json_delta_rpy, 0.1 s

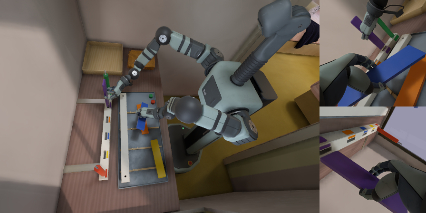R 660 -148 957, 93 -2 -37, 2 100 0, 39, tips 14 12 104, 20 64 105, 6 64 105, -9 36 47. L 448 -15 926, 21 -13 -97, -93 28 -24, 39, tips 13 -12 105, 20 -64 105, 5 -64 105, -9 -35 48. Base. Camera 546 391 1727, -22 -49 -84, -98 11 19

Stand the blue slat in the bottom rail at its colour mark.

{"right": {"grip": 0.30}, "left": {"position": {"x": 12.4, "y": 4.9, "z": 7.6}, "rotation": {"roll": 3.7, "pitch": -3.3, "yaw": -3.9}, "grip": 0.30, "ring": {"ring_x": 0.0, "ring_y": -0.8, "ring_z": -1.7}}}
